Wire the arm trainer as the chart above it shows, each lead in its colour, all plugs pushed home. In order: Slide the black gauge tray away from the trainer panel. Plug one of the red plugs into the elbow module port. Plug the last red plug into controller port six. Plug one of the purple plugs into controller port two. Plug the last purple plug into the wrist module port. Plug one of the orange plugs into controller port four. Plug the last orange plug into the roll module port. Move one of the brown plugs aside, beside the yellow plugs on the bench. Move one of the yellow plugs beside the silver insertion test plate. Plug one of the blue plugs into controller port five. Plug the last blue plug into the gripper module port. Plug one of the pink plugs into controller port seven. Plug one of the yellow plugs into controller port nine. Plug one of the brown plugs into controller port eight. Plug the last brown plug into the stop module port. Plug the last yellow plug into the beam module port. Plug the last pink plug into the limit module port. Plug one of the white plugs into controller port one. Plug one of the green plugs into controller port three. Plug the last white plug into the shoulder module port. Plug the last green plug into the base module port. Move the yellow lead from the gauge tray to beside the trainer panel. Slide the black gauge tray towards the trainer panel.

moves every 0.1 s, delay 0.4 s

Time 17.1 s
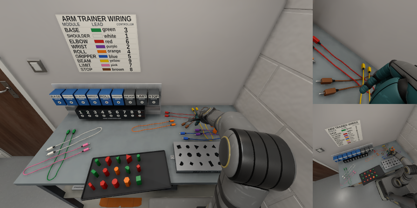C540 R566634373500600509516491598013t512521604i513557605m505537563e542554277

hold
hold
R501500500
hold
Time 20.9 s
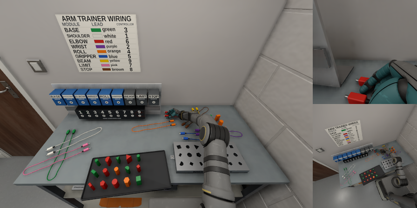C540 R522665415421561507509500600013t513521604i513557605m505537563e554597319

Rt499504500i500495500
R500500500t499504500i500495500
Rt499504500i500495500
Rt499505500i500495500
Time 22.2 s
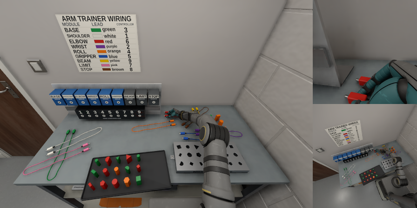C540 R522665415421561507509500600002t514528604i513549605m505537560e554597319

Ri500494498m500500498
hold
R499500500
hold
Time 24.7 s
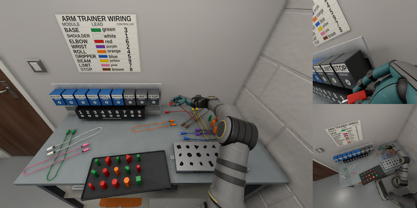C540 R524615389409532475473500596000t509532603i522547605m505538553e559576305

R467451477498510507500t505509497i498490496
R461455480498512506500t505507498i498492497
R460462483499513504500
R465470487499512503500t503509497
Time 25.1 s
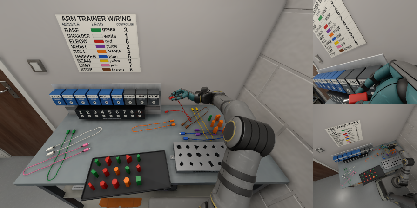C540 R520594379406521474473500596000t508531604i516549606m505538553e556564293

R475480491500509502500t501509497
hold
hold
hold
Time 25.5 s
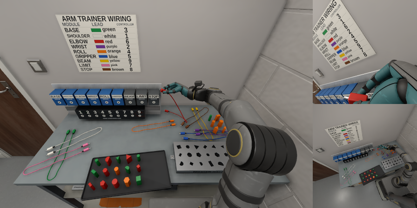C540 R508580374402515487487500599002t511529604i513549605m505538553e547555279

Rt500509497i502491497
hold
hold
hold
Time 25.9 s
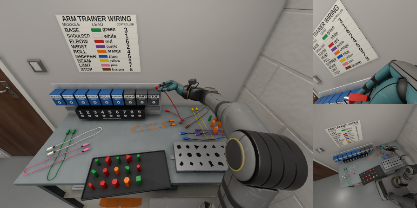C540 R504578373401514492491500600002t510529604i513549605m505538553e545553276

hold
R500499500
hold
hold
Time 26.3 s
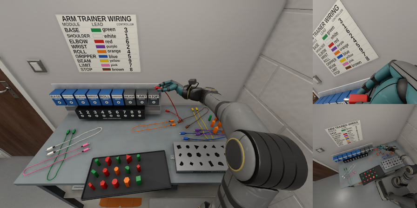C540 R504578373401514491491500600002t508529604i514549605m505538553e545553276

hold
hold
hold
hold
hold
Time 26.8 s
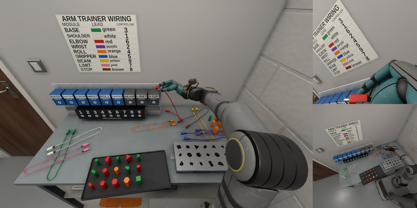C540 R504578373401514491491500600002t508529604i514549605m505538553e545553276

R504490503t502510497i501489496
R508480506500501502500t501512497i501488496
R514470510500503505500i502487495
R517466513499506508500
R518466514499508511500
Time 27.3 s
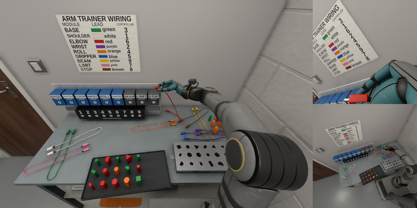C540 R504577373401514491491500600001t508529604i514549605m505538553e545553276

R516467514499509513500t505513495
R515469513500510514500t506516494i501486494
R515469512501510514500t505512496i500490496
R515467513501511514500t505511497
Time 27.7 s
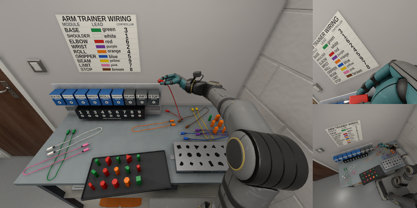C540 R508568376401509495495500600000t505530604i515548605m505538553e545553276

R515463514501511514500i500489496
R514460515502512513500
R514458514502512513500t506513496i501487495
R513457514502512512500t506516495i502485494
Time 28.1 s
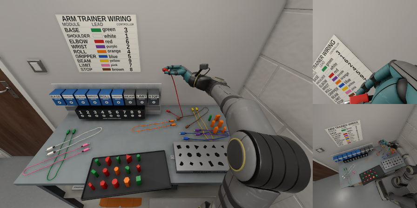C540 R514556381401492507507500600000t505530603i515548605m505538553e545553275

R512457514502511511500t507518493i503482492
R510462512502510510500t507521492i503480490
R508469510502509508500t507523491i503478489
R505480506t508525489i505476487
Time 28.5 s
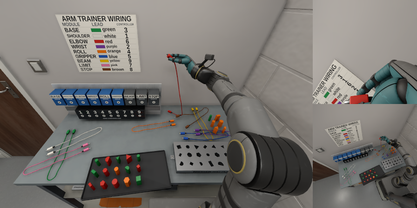C540 R518544385404479518519500598000t505530603i514548605m505538553e545553274

Rt508519493i502483492
Rt509511497i500492497
Rt512510498
Ri499491497
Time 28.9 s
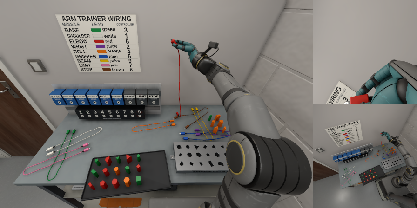C540 R521531390410468529530500595000t503531603i515546604m505538553e544553274

hold
hold
hold
hold
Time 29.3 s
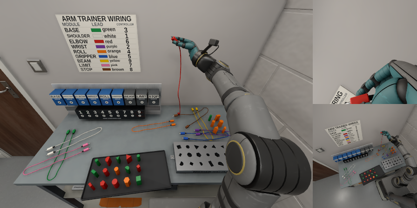C540 R521530390410468529531500595000t505531603i514548605m505538553e544553274

hold
hold
hold
hold
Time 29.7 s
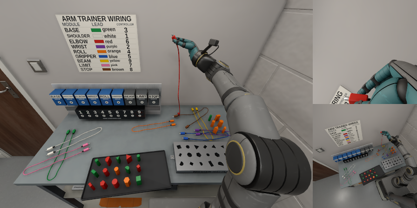C540 R521530390410468529531500595001t509530604i513549606m505538553e544553274

hold
Rt502512496i502486495
hold
hold
hold
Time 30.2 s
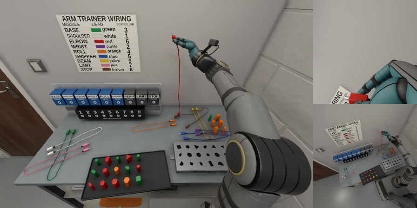C540 R521530390410468529531500595001t509530604i513549606m505538553e544553274

hold
hold
hold
hold
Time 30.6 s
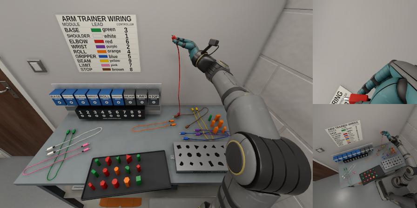C540 R521530390410468529531500595001t508529604i513549606m505538553e544553274

hold
hold
hold
hold
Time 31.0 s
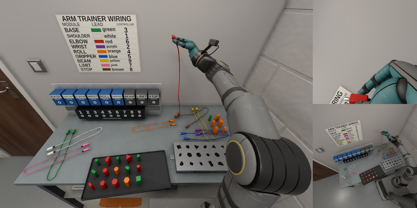C540 R521530390410468529531500595001t508529604i513549606m505538553e544553274

hold
R505493508500501500500t502512496
R509486516500503501500
R514482525501506502500
R516482529502509504500
R516484529502512505500t503514496i503485494
R515486526502514506500t503516495i503483493
R513487522503515506500t504519493i503481491
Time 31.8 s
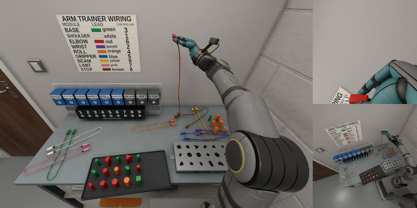C540 R523528393411468531532500595001t507529604i513549606m505538553e546554278

R511486519503515506500t506522491i504479490
R508481513503514505500t507524490i503478489
R504474505503514505500t509521492i501481491
R498467495502512504500t512523491i503480490
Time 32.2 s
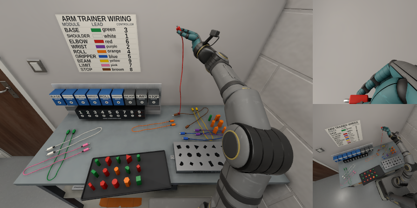C540 R528523401416463539542500591001t506530604i514548605m505538553e547556282

R493465486502510504500t513516495i501488494
R490466477501508502500t514513496i500491496
R488472471501508501500t515512497i501493497
R487478465500507500500
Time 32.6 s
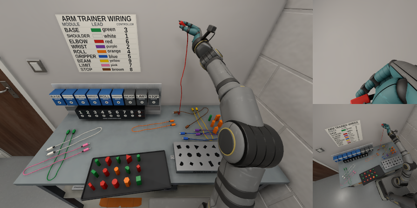C540 R531517406425457551556499583000t501532602i515545604m505538553e546557285

R487483462499506500500
R489488464499504499500t506513496i501488496
R492492469499503499500t503516495i501485494
R493494473499502499500t503519493i502481492
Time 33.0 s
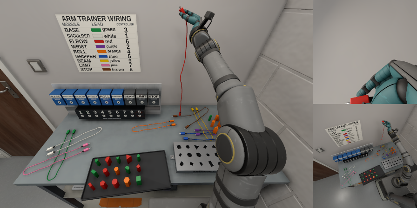C540 R528506399433454558566500575001t507529604i514548605m505538553e541553277

R492495471498502499500t502515495i502485494e492497471
R489495466498502498500t503513496i502487495e488498466
R488497464497502497500e486500464
R488498467t505516495i502484494e489501467
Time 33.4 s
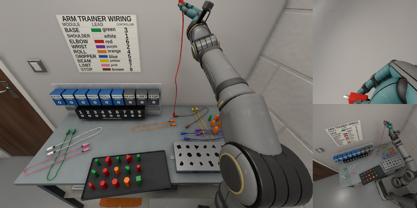C540 R524502388436455562569500572001t510529604i513549606m505538553e539551266

R492499476498500498500t505519493i502482492e494502476
Rt506520492i504481491
Rt505517494i501483493
Rt507511497i497489496
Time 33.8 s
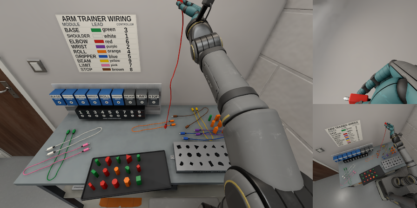C540 R520501377436458564571500571001t508529604i514549606m505538553e535551255

R501500501i502489496
hold
Rt505514496
hold
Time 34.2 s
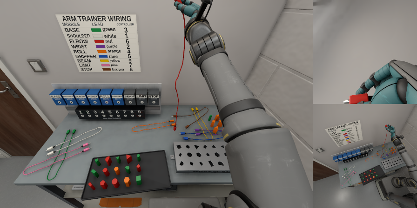C540 R519500372435459565571500571000t506530604i513548605m505538553e534551252

hold
hold
hold
Rt502513495
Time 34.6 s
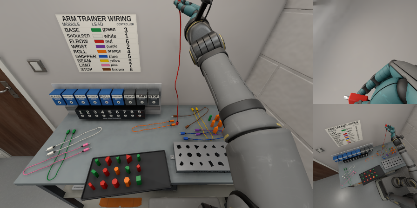C540 R519500372435459565571500571002t510529605i513549606m505538553e534551252

hold
hold
hold
hold
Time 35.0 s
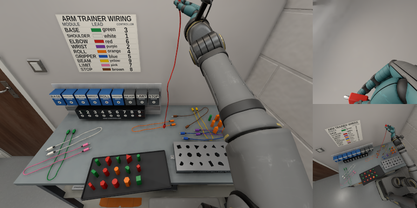C540 R519500372435459565571500571002t509529605i513549606m505538553e534551252

hold
hold
hold
hold
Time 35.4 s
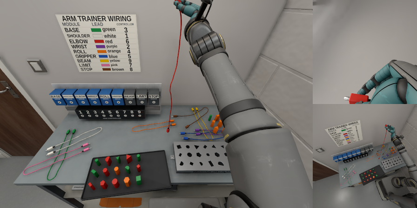C540 R519500372435459565571500571001t508529604i513549606m505538553e534551252

hold
hold
hold
hold
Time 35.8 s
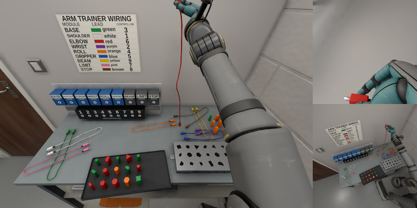C540 R519500372435459565571500571001t508529604i513549606m505538553e534551252

hold
hold
hold
hold
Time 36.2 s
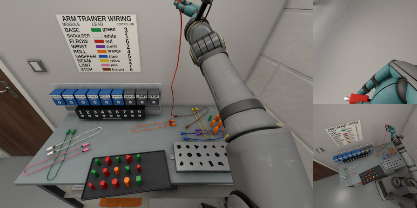C540 R519500372435459565571500571001t508529604i513549606m505538553e534551252

hold
hold
hold
hold
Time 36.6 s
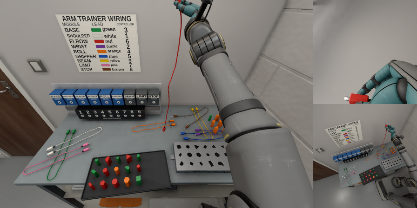C540 R519500372435459565571500571001t508529604i513549606m505538553e534551252

hold
hold
Rt502513496i502487495
hold
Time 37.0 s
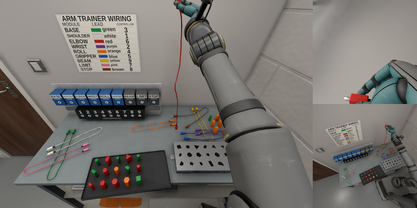C540 R519500372435459565571500571001t508529604i513549606m505538553e534551252

hold
hold
hold
hold
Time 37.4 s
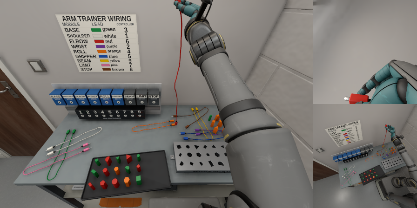C540 R519500372435459565571500571001t508529604i513549605m505538553e534551252

hold
hold
hold
hold
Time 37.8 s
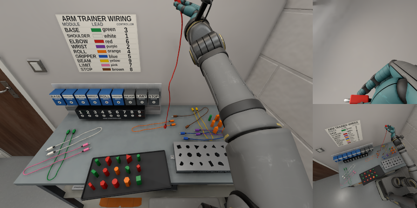C540 R519500372435459565571500571001t506529604i513548605m505538553e534551252

hold
Rt505513496i502488496
hold
hold
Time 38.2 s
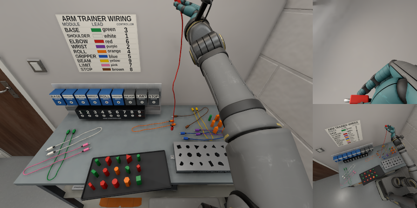C540 R519500372435459565571500571001t506529604i513548605m505538553e534551252

hold
hold
hold
hold
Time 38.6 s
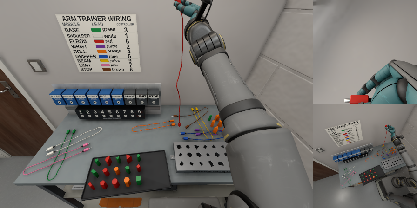C540 R519500372435459565571500571001t506529604i513548605m505538553e534551252

hold
hold
hold
hold
